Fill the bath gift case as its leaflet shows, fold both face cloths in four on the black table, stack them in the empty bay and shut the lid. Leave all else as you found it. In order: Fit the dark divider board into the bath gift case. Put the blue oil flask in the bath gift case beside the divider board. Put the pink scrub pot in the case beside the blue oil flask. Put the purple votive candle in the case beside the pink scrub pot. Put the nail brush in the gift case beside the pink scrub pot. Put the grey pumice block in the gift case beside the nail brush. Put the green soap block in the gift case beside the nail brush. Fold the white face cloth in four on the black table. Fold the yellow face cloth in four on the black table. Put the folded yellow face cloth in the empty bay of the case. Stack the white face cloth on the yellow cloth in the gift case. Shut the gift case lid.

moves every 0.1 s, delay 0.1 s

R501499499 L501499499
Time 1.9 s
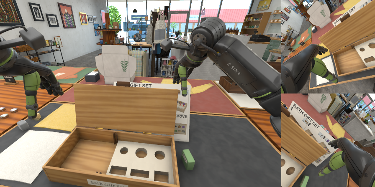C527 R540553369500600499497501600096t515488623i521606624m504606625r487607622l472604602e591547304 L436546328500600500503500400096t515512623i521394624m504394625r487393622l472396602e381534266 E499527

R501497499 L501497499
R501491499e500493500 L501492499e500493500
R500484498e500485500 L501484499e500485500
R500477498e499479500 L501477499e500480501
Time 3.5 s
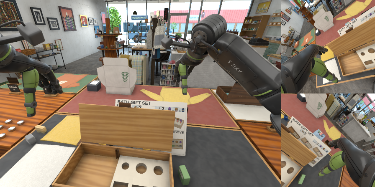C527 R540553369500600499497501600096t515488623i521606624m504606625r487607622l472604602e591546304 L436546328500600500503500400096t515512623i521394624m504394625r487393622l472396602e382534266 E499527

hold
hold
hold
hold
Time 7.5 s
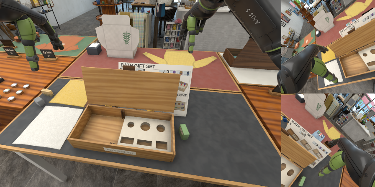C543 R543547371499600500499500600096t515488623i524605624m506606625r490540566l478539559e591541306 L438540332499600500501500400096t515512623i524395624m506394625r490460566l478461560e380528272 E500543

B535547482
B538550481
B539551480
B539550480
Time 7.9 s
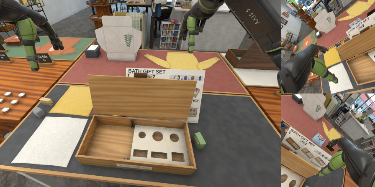C543 R544548370500600499499501600096t515488623i524605624m506606625r490540566l478539559e593541304 L439541332500600499501499400096t515512623i524395624m506394625r490460566l478461560e383528271 E500543

B538548481
B535545483
B530539485
B524532488
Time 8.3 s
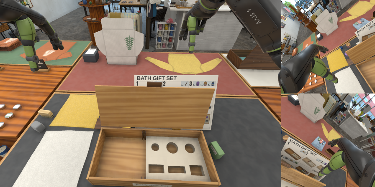C543 R544548370500600499499501600096t515488623i524605624m506606625r490540566l478539559e595541303 L439541331500600499501499400096t515512623i524395624m506394625r490460566l478461560e384528270 E500543

R504498496 B517524491
B510514495
hold
hold
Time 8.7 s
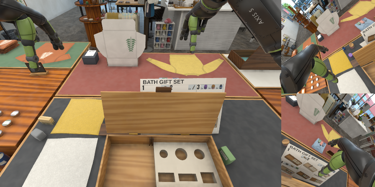C543 R545547369500600499499501600096t515488623i524605624m506606625r490540566l478539559e595541303 L440540331500600499501499400096t515512623i524395624m506394625r490460566l478461560e384527270 E500543

hold
hold
hold
hold
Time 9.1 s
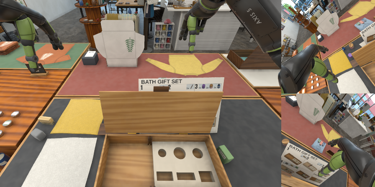C543 R544547370500600499499501600096t515488623i524605624m506606625r490540566l478539559e592541304 L439540332500600500501500400096t515512623i524395624m506394625r490460566l478461560e382528271 E500543

hold
hold
hold
R502499498
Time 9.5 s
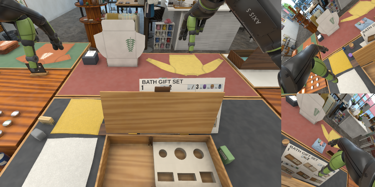C543 R544547370500600499499501600096t515488623i524605624m506606625r490540566l478539559e593541304 L439540332500600500501500400096t515512623i524395624m506394625r490460566l478461560e382528271 E500543

R499499499 L501499499
R497500500500499502500
R494501500501499504500
R492501500501498506500e504502498
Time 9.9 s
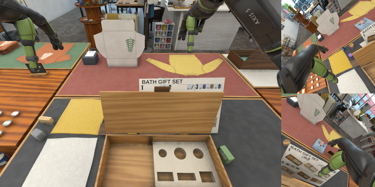C543 R542548370497600500498500600096t515488623i524605624m506606625r490540566l478539559e593542304 L439540332500600500501500400096t515512623i524395624m506394625r490460566l478461560e382528271 E500543

R489501499501497508500e504501498
R486500499502497510500e503502499
R483501499502497512500e505504498
R480501498501497514500e505504498
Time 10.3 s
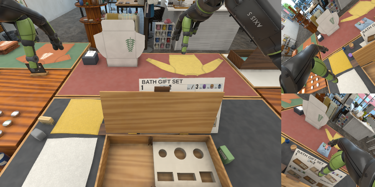C543 R535548371483598502494497600096t515488623i524605624m506606625r490540566l478539559e595542303 L439540332500600500501500400096t515512623i524395624m506394625r490460566l478461560e382528271 E500543

R478500496500497516500e505505498
R475498495500497519500e505506498
R474496493499497521500e508506496
R474494490498496523500e508505496
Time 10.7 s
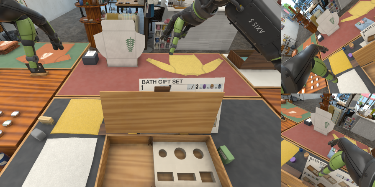C543 R523548369457590499490496599096t515488623i524605624m506606625r490540566l478539559e598544302 L439540332500600499501499400096t515512623i524395624m506394625r490460566l478461560e382528271 E500543

R473491489496497526500e508507496
R474489487494497528500e508508496
R475484486493498530500e509507495
R478481485491499531500e511508493
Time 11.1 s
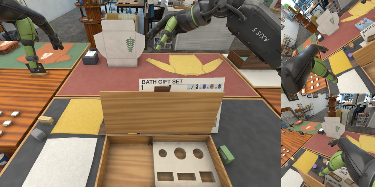C543 R510542364425565491487500599096t515488623i524605624m506606625r490540566l478539559e602547299 L439540332500600500501500400096t515512623i524395624m506394625r490460566l478461560e382528271 E500543

R482478485489499533500e512508492
R488474486487500535500e510509493
R494471488484501536500e511510492
R500470491481501538500e510509492
